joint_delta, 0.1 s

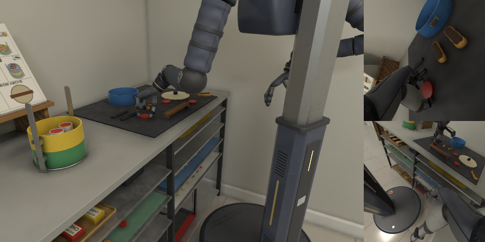R joints -52 30 1 130 49 -63 -34, 118 -201 879, -38 7 -92, 63 74 -21, 96, tips 15 -12 123, 21 106 124, 4 106 125, -13 107 122, -28 104 102. L joints 1 18 -19 91 -24 -81 55, 436 338 823, -22 27 -94, -78 -62 0, 25, tips 14 -19 124, 14 -76 125, 7 -43 71, -10 -40 64, -21 -39 57. Torso joints 868. Base. Camera -576 800 1253, 77 -51 -39, -55 -84 0

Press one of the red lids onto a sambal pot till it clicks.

R500500500500500500500500t500500500i500500500m500500500r500500500l500500500 L497503504520504485490485t501489498i502512498m500500497r500500497l501499497 B500500500
